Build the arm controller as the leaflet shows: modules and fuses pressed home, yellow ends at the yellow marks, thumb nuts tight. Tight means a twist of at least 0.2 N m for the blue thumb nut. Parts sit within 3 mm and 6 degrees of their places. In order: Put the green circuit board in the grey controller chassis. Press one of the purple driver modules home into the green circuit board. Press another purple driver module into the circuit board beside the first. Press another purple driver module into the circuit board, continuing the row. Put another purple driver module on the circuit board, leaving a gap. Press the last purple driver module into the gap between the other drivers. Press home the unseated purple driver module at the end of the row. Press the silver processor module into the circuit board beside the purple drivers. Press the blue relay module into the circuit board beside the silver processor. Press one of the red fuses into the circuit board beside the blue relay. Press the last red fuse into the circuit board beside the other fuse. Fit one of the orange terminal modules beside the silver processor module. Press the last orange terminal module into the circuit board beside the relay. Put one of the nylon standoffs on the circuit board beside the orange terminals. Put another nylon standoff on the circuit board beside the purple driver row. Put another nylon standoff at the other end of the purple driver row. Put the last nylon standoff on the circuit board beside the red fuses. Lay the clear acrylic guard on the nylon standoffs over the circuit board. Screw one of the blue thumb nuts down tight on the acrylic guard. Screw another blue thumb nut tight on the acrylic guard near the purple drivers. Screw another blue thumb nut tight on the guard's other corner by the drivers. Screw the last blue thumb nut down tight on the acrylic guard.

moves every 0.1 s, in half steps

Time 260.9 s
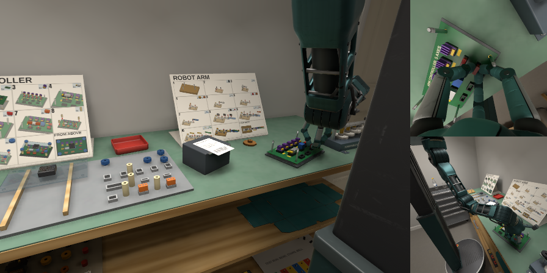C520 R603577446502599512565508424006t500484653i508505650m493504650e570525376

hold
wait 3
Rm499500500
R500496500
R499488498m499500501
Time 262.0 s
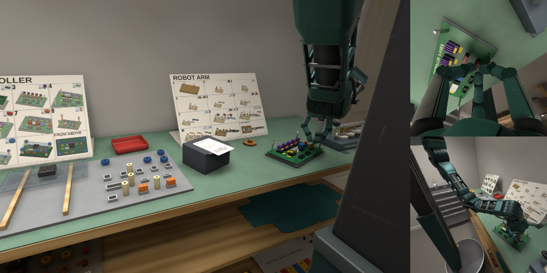C520 R603572447500600501565501424008t500483652i509505649m492505650e573520381

R500498500496500501500i504502502m496503501
Ri504503503m495503502
hold
Rt500504501i498499502m502499502
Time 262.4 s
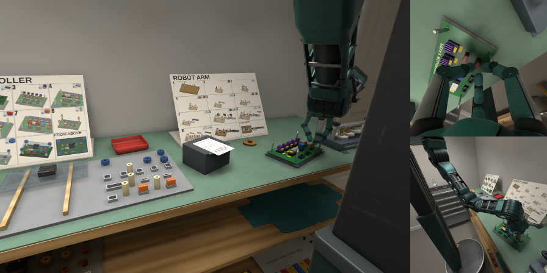C520 R603572446500600500565500424014t500483652i513507652m487507652e573519382

Rm503498501
Rt500504500i496497500m504498500
R500502500t500505500i495497500m505497500
Rt500505500i495497500m505497500
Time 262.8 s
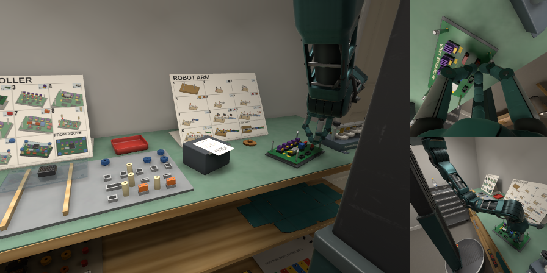C520 R603572446500600500565500424004t500489652i508505653m492505653e573519382

R500504500t500505500i495497500m505497500
R500508500t500505500i496498499
R500512500t500504498i494497497m506497497
R500514500t500505498i492496496m507496496
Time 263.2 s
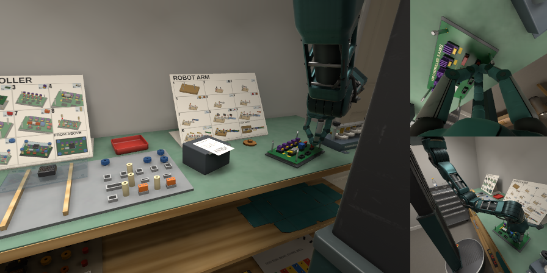C520 R603574447500600500565500424000t500492653i507504654m493504654e573519382

R499518498t500507496i489493493m511493493
R499518498t500510495i486492491m514492491
R499518498
R499518498
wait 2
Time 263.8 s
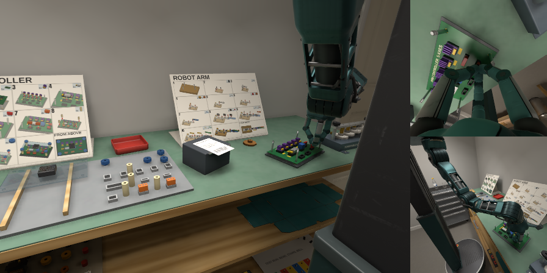C520 R603574447500600501565501424000t500493652i506503653m494504653e573520382

R499512498t500508496i488493493m512493493
R499506498t500500498i497498496m503498496
R499504498498500501500t500492500i506504499m494504499
R499502498t500489500i510506499m491505499
